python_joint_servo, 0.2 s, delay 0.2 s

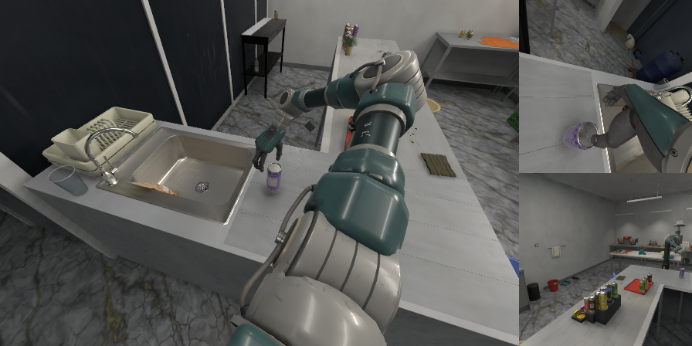R joints 10 102 -47 74 153 -69 -115, 325 -554 193, 0 -1 -100, 36 93 -1, 70, tips 15 4 124, 24 89 125, 6 89 125, -10 40 66, -21 39 59. Torso joints 892. Base. Head -60 47. Camera 91 -76 713, 34 -59 -74, -87 -50 0
arm.servo_j([0.173, 1.776, -0.823, 1.298, 2.672, -1.210, -2.000])
arm.gripper.move(0.070)
arm.move_thumb(0.015, 0.004, 0.124)
arm.move_index(0.024, 0.089, 0.125)
arm.move_middle(0.006, 0.089, 0.125)
arm.move_ring(-0.010, 0.040, 0.066)
arm.move_little(-0.021, 0.039, 0.059)
torso.move(0.892)
base.move(0.000, 0.000, 0.000)
head.move(-1.048, 0.824)

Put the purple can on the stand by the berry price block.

arm.servo_j([0.175, 1.734, -0.880, 1.184, 2.710, -1.239, -2.078])
arm.move_index(0.024, 0.090, 0.125)
arm.move_middle(0.006, 0.090, 0.125)
arm.move_ring(-0.010, 0.040, 0.065)
